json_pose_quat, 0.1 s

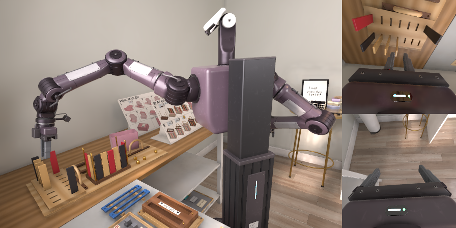R 322 -477 -5, 40 -55 -73, -81 -59 0, 110. L 163 782 182, -12 17 -98, -84 -55 0, 24. Base. Camera -721 499 542, 92 -28 -27, -31 -95 -6
{"right": {"position": [0.322, -0.477, -0.005], "rotation": [0.167, 0.829, -0.421, 0.328], "gripper": 0.110}, "left": {"position": [0.163, 0.782, 0.182], "rotation": [0.048, -0.874, 0.474, 0.092], "gripper": 0.024}, "base": [0.000, 0.000, 0.000]}

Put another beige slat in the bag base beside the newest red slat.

{"right": {"rotation": [0.167, 0.829, -0.422, 0.328]}, "left": {"position": [0.159, 0.801, 0.170], "rotation": [0.058, -0.854, 0.507, 0.096]}}
